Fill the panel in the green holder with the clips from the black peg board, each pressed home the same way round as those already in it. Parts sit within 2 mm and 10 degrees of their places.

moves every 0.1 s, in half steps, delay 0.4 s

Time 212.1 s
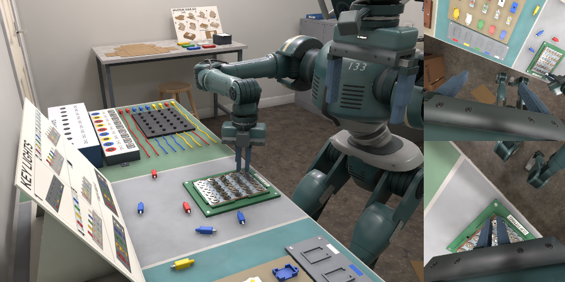C524 R518615467499600499599501486011e494568538 L560546387500600500445500584110e628517400

R500504500
R500498500
R500492500
R500490500
R500492500500500500513
hold
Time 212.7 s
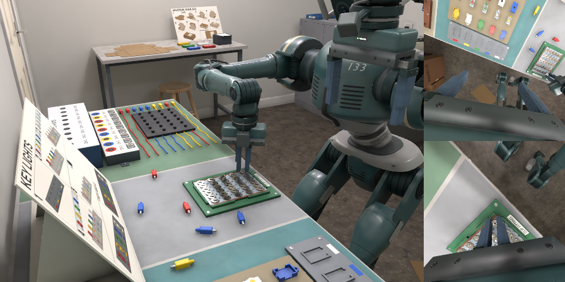C524 R518615467500600500599500486011e494567537 L559546387500600500445500584110e628517400

hold
hold
hold
hold
R500506500500498500500
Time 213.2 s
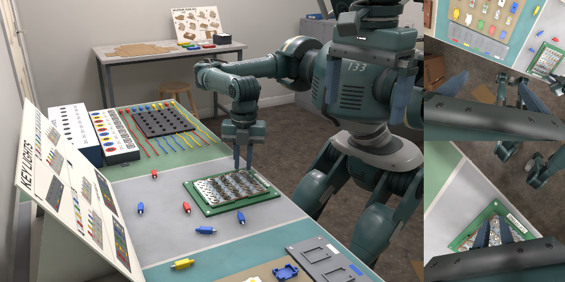C524 R518613467500600500599500486024e494567537 L559546387500600500445500584110e628517400

R500512500
R500514500500498500500
R500510500
R500506500
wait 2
R500500500500500500476
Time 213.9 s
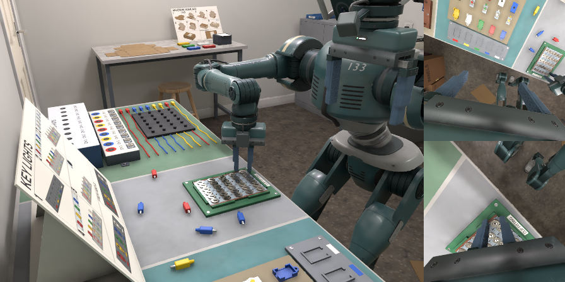C524 R518615467500600500599500487024e494568538 L559546387500600500445500584110e628517400

hold
hold
hold
hold
R500496500
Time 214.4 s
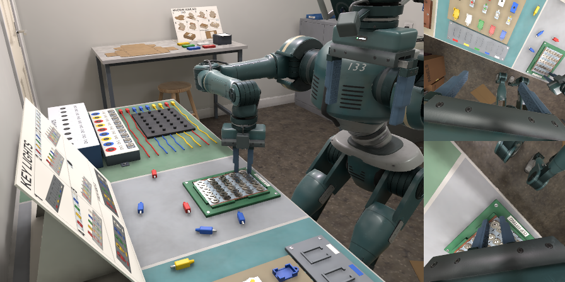C524 R518616467500600500599500487021e494568538 L559546387500600500445500584110e628517400

R500492500
R500490500
R501490499
R501498499
R500504500
R499506501
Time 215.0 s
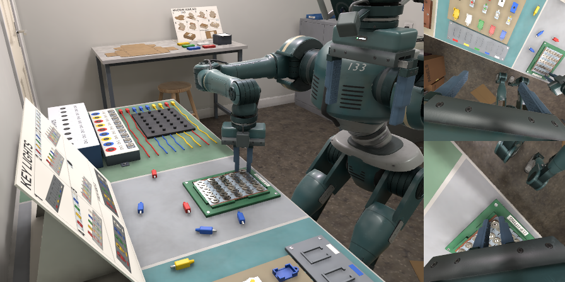C524 R518614467500600500599500487020e494567538 L559546387500600500445500584110e628517400

hold
hold
hold
R500502500
R500504500
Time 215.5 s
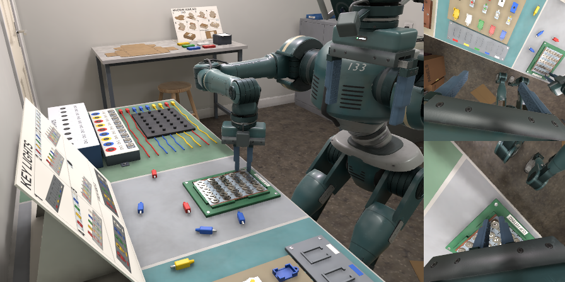C524 R518615467500600500599500487020e494567537 L559546387500600500445500584110e628517400

R500506500500502500500
R500506500
R500504500
R500502500500500500510
R500502500500500500504
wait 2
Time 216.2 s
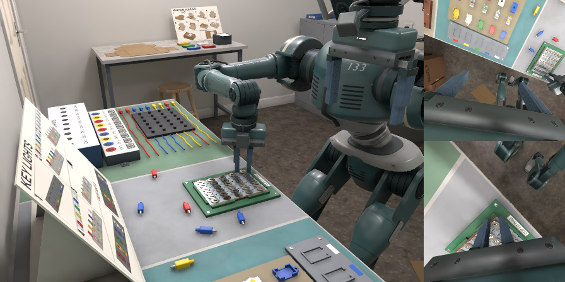C524 R518616467500600500599500486020e494568538 L559546387500600500445500584110e628517400

R500500500
R499494499
R499490499
R500490500
R500496500
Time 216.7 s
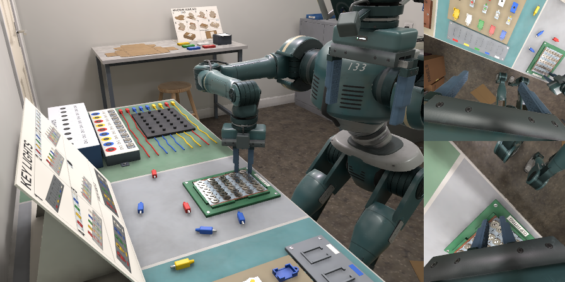C524 R518616467500600500599500486024e494568538 L559546387500600500445500584110e628517400

hold
R500500500500500500487
hold
hold
hold
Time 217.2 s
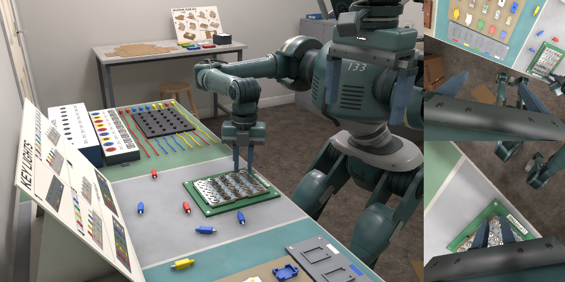C524 R518614467500600500599500486024e494567537 L559546387500600500445500584110e628517400

R500502500
R500508500
R500514500
R500520500
R500526500
hold
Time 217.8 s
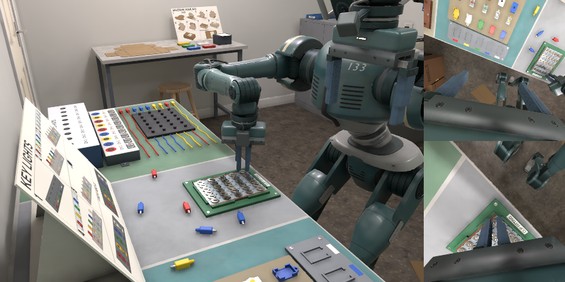C524 R518614467500600500599500486011e494568537 L559546387500600500445500584110e628517400

hold
R500504500
R499480501503500500534
R500452506
R498436513500500500540
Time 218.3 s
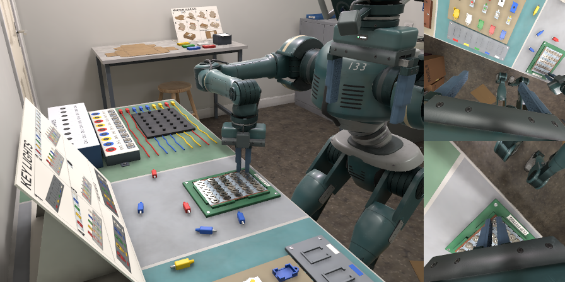C524 R518615467500600499599500486011e494568538 L560546387500600500445500584110e628517400

R495432527500500500537
R492432541e493458534
R489438549e493446551
R490448551e496452551
R493466539e497474538
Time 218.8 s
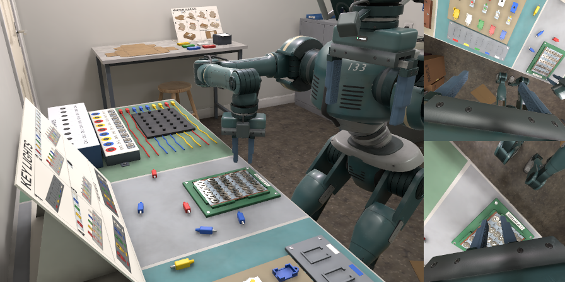C524 R518605469500600500599500486036e493562540 L559546387500600500445500584110e628517400

R495478524e499486523
R497490511
hold
hold
hold
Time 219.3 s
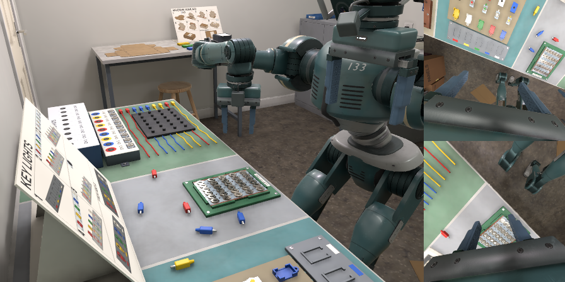C524 R515591481500600500599500486060e492552551 L559546387500600500445500584110e628517400

hold
hold
hold
hold
hold
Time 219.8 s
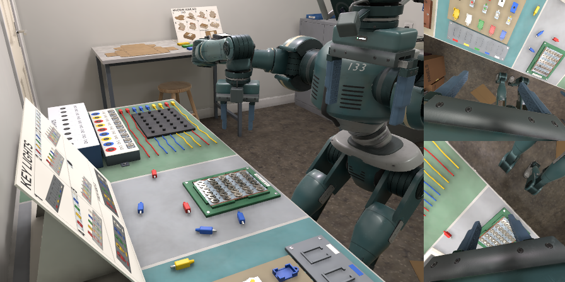C524 R515590482500600500599500486060e492552551 L559546387500600500445500584110e628517400

hold
hold
hold
hold
hold
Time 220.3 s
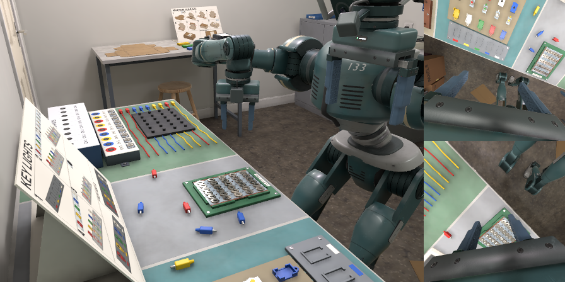C524 R515590482500600500599500486060e492552551 L559546387500600500445500584110e628517400

done
